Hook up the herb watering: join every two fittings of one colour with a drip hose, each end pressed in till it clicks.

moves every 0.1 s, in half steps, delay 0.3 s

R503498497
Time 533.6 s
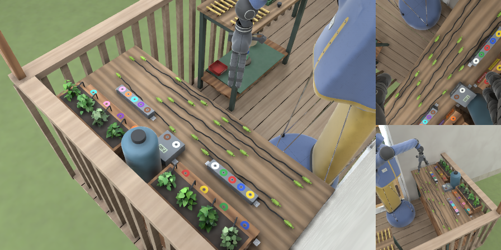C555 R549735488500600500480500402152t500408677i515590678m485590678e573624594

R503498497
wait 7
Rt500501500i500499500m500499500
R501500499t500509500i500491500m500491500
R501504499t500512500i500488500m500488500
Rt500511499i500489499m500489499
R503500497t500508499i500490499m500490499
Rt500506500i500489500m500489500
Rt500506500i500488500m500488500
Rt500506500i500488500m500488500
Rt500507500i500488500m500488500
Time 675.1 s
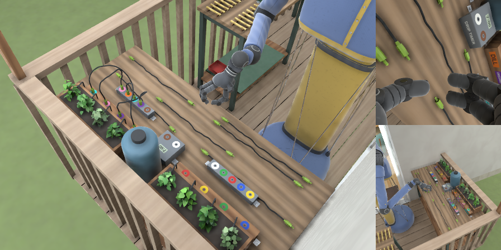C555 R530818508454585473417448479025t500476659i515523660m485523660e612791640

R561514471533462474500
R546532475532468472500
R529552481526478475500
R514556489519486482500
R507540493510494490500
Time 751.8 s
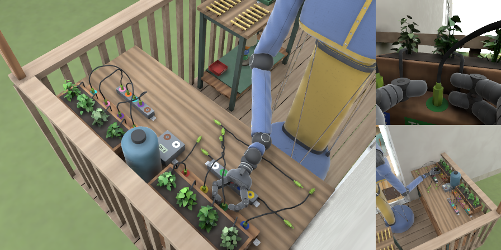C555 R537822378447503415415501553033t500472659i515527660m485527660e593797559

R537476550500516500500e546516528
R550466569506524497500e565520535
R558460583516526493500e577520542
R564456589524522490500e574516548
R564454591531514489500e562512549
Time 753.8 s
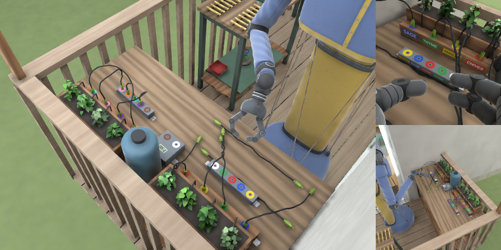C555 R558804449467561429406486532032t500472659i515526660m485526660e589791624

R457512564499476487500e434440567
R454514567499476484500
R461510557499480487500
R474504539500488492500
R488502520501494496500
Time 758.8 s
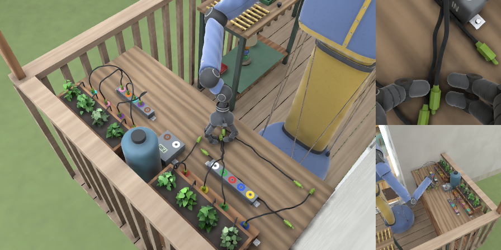C555 R540842468500594466400500497024t500476659i515522660m485522660e537767607

Ri500495500m500496501
Rt500505500i500495500m500496501
Rt500503500i500495500m500495501
Rt500503500i500495500m500496501
Rt500503500i500495500m500496501
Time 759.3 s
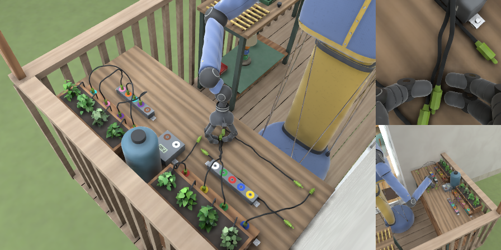C555 R540842468500594467400500498016t500480659i515518660m485519660e537767607

Rt500498500i500494500m500500501
Ri500494499m500501500
Ri500494499
Ri500494499
Ri500494500
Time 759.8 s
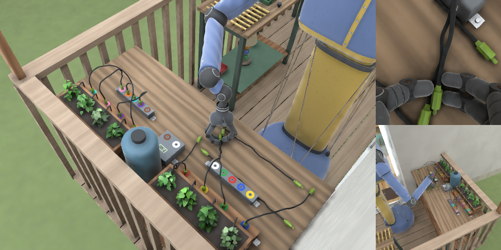C555 R540842468500594467400500497011t500480659i515511661m485516660e537767607

Ri500494500
Rt500506498i500497498m500498500
Rt500515492i500491493m500490496
Rt500523487i500485489m500483492
Rt500523485i500483488m500481490
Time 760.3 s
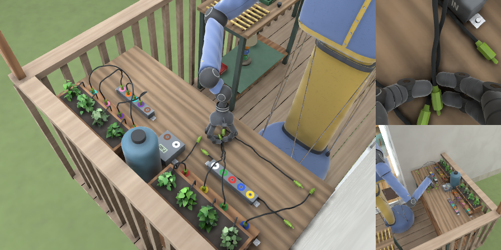C555 R540843468500594467400500498009t500479659i515505661m485516659e537767607

R503496500
R504488499m500482491
R506478497t500520488i500483490
R503468497
R503460497
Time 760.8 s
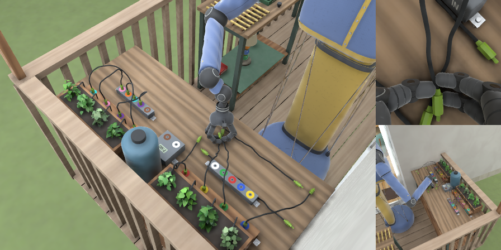C555 R540842468501594467400500498000t500486656i515504658m485514658e537767607

R507450493t500520487i500482489m500481490
R513446485e468476478
R519452473e459468467
R523460466e472480460
R522474471e505512465
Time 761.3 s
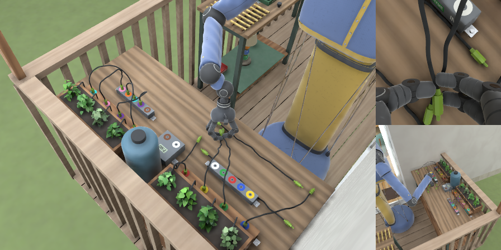C555 R541832466500594466400499498000t500486656i515504658m485514659e533764604

R514484480e527530476
R509490492e526526489
R504494499
hold
hold
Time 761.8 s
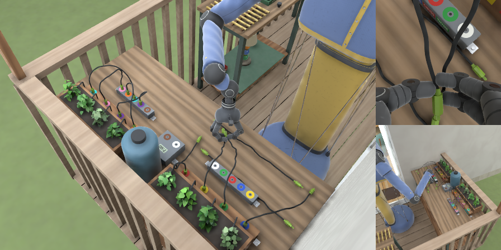C555 R545826460500594466400500498000t500486656i515504658m485514659e533765595

R509508497500504500500
R513520496500506500500
R518530496500508500500
R518534496500510500500
R521536496500512500500
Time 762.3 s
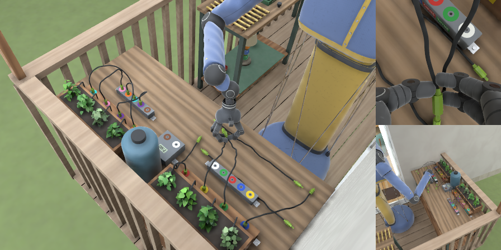C555 R546828460500594466400500500000t500486656i515504659m485514659e534766595

R518534496499510501500
R511528497499506501500
R504520499
R503510500
R503506500
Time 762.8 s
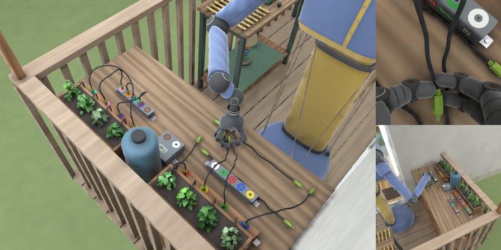C555 R550839459497594467400500508000t500486656i515504659m485514659e540772596

hold
hold
hold
Rt500518489i500485491m500484491
Rt500507496i500498497m500493496
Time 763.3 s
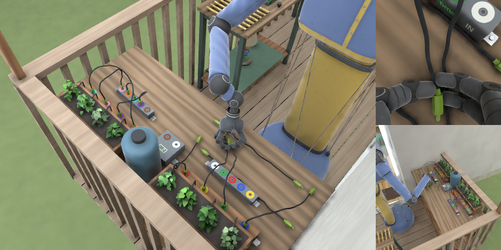C555 R550841459497594466400500508000t500486656i515504659m485514659e541772597

Rt500495502i500513501m500504500
Rt500490503i500518501m500508501
Rt500489503i500517501m500509501
Rt500493501i500510501m500506501
Rt500498499i500503500m500502500
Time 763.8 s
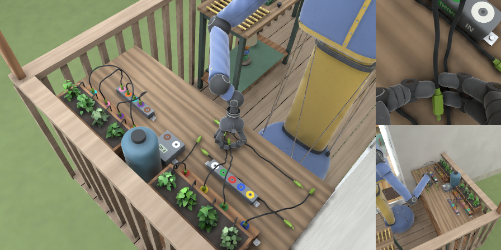C555 R550841459497594466400500508012t500482658i515514659m485517659e541772597

Rt500501499
R503488503i500499500
R504474510
R505458511e525520500
R505452514e568552492
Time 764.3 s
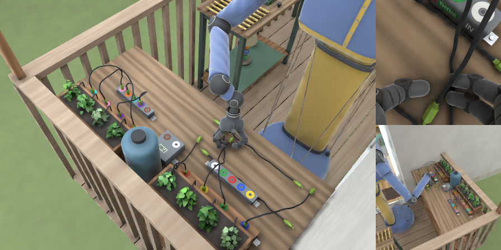C555 R550840459497594466400500508025t500476658i515523660m485523660e541772597

R504462513500500500500e569552494
R503480509e537526498
hold
R501496499
hold
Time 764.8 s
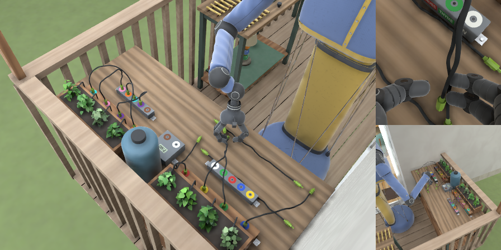C555 R550832462497594465400500508024t500476658i515523660m485523660e550779597

hold
hold
hold
R503492509497502508500e491490531
R501488518493504515500e484480558
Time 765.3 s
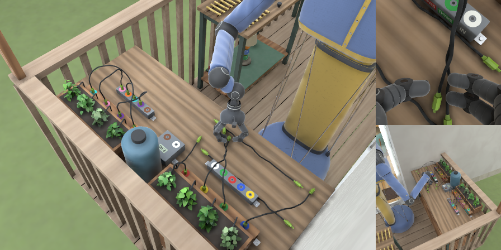C555 R550832462497594466400500508024t500476658i515523660m485523660e551780596

R500486525491506523500e498486575
R500484528490506524500
R501484527490506524500
R501484524490506524500
R503486520491506520500e485464585
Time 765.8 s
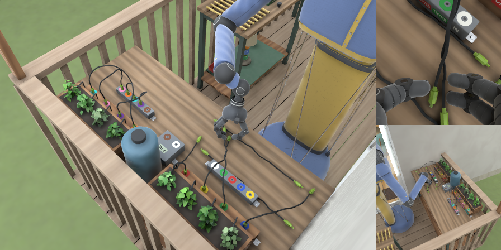C555 R549830467483591461402486513024t500476658i515523660m485523660e550777608

R500486520491506517500e452442571
R500486514491504514500e426424553
R500488517493504515500e413416537
R501490516494504514500e420422521
R500492517494502511500e439438512
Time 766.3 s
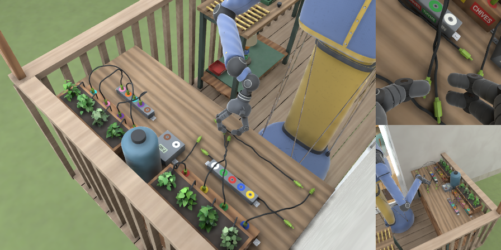C555 R548827472466583457406471519024t500476658i515523660m485523660e545768624

R500492511496502507500
hold
R500496500
hold
hold
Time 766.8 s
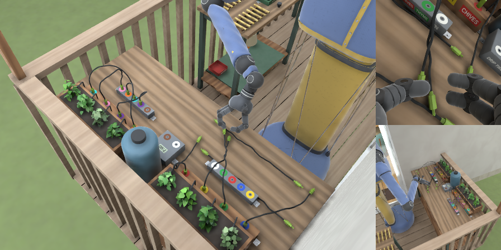C555 R547826475458579455409464523024t500476658i515523660m485523660e533756627

Re518512513
R504496499e538528519
Re548536523
Re548534520
Re551534521
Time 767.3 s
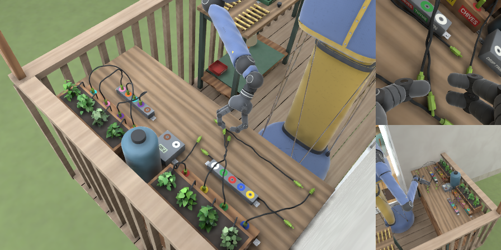C555 R547826475458579455409464523024t500476658i515523660m485523660e537759628

Re551532518
R501496499499500501500e552532516
Re554532515
Re555532511
Re555532508
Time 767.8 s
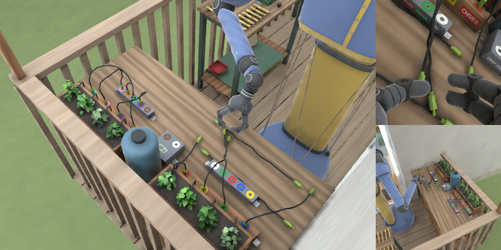C555 R547826475458579455409465522024t500476658i515523660m485523660e548768632

Re559532507
Re562532504
Re564530502
Re565530501
Re568530498
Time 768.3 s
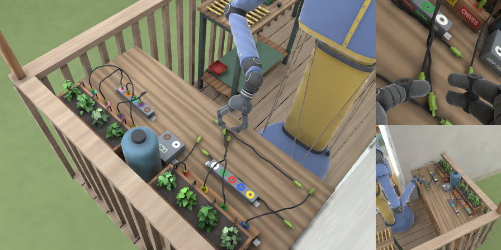C555 R547826475458579454409465522024t500476658i515523660m485523660e565777634

R501496499e571530495
Re562526495
Re534514498
hold
hold
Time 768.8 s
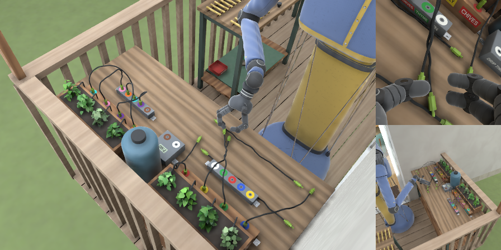C555 R547826475458579454409465523024t500476658i515523660m485523660e587788633

hold
hold
R504498499503502503500
R503500503508506503500
R500502506517508500500
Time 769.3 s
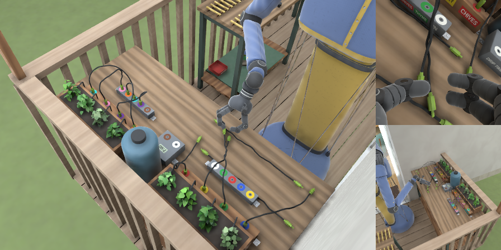C555 R547826475458578454409465523024t500476658i515523660m485523660e587788633

R501502504524508493500
R500502503528506486500
R503500503529504481500
R503500506526500478500
R500502506522500476500e617554422
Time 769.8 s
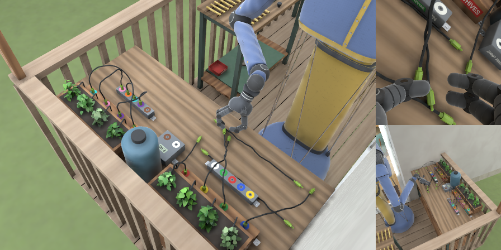C555 R546827476457584467410463522024t500476658i515523660m485523660e571784626

R498506507517494478500
R496508510516486479500
R496506510517486478500
R497502506520490478500
R499500501522494479500
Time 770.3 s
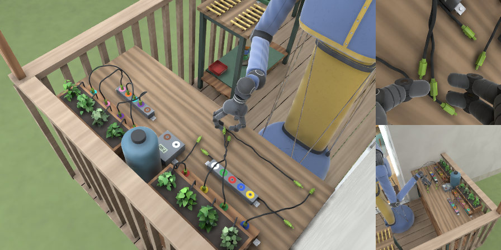C555 R546830478480597485402481511024t500476658i515523660m485523660e605800604

R499500501521496482500
R499498501516496487500
R500498503510498493500
R503496503506500497500
R504496501
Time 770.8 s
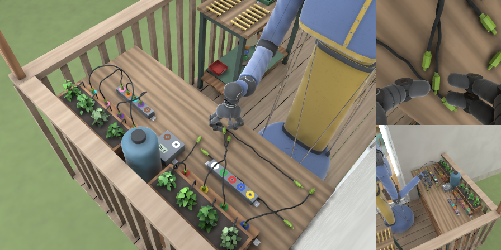C555 R545831479498600500400498503024t500476658i515523660m485523660e604801589

hold
hold
R504510499503500503500
R506526500506500506500
R506538500508500509500
R507540499508500511500
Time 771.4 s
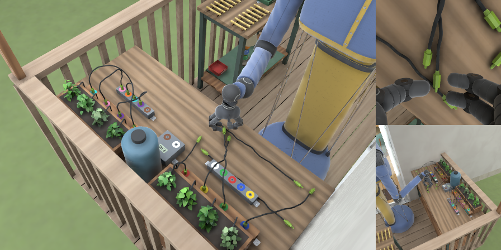C555 R545831480499600503400499503024t500476658i515523660m485523660e602801588

R504530501
R503520503
R501514501500500500500
R501514501
R501510501
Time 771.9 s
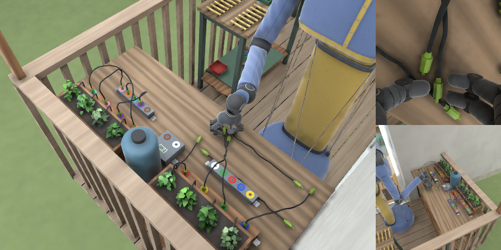C555 R546840480492599509400492502024t500476658i515523660m485523660e597799592

R501506501
R501508501
Rt500500501
Rt500500502
hold
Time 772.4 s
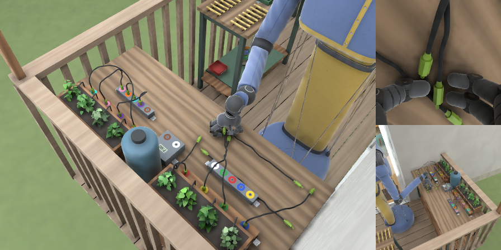C555 R546844480493599509400493502024t500476658i515523660m485523660e599800592

Rt500503502i500496500m500496500
Rt500505501i500495500m500495500
Rt500500501i500495500m500495500
Rt500499500i500495500m500495500
Ri500495500m500495500
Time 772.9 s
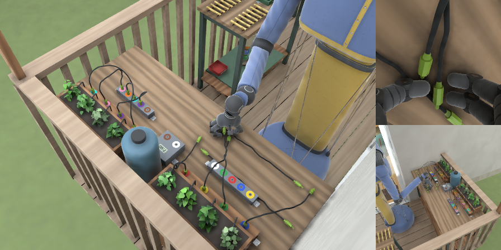C555 R546844480493599509400493502022t500477658i515521660m485521660e599800592

Ri500495500m500495500
R501504501i500495500m500499500
Ri500495500m500501500
Ri500495500
Ri500495500
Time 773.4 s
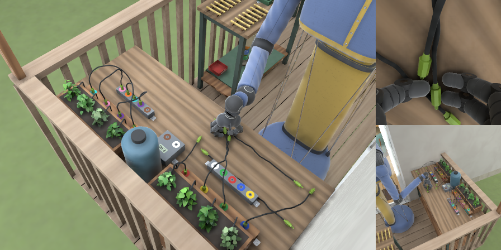C555 R545844480493599509400493502016t500476657i515514660m485515660e599800592

Ri500495500
Ri500495500
Rt500503501i500501500m500499500
Rt500512496i500494496m500492496
Rt500520491i500488492m500485492
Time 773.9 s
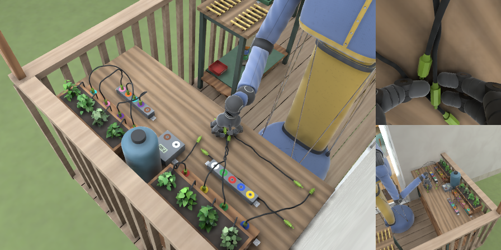C555 R545844480493599509400493502013t500476657i515506660m485515660e599800592

Rt500525486i500482488m500481489
R500502500t500524487
R501492499i500482489m500482490
R497482500
R477478511497500503500t500523486i500481488m500481489
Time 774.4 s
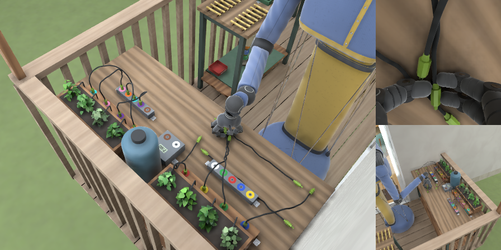C555 R546844480493599509400493502007t500480657i515505659m485512659e599800592

R453472523494500506500t500523486
R437458533483504514500
R434438533470506521500
R460416519461510526500
R493402498457512530500
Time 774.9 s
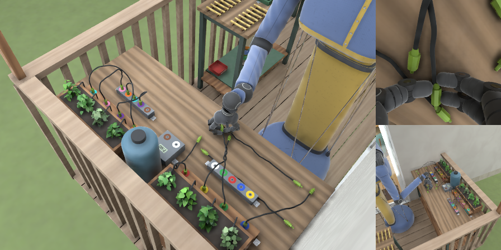C555 R540840482491599507400491503006t500481657i515506659m485513659e598800594

R524408476454514530500
R547422460453514529500
R566448442450512526500
R577470430447510523500
R590484421445508518500
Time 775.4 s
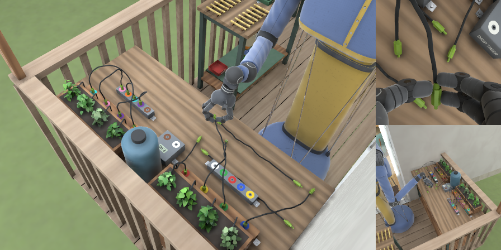C555 R533818483466590472407471521006t500481657i515506660m485513659e607798613

R599486415443508513500e654510512
R596492415443506510500e613500521
R586496414442502509500e568494526
R571506412440500508500e535494516
R557512406441496505500
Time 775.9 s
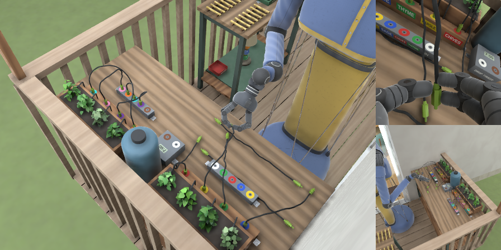C555 R550811465450565443414471542006t500481657i515506660m485513659e624799619

R551518397442490503500
R544520390445484503500
R536522387455480502500
R526524386466478502500e444516428
R507522387482478501500e430514417
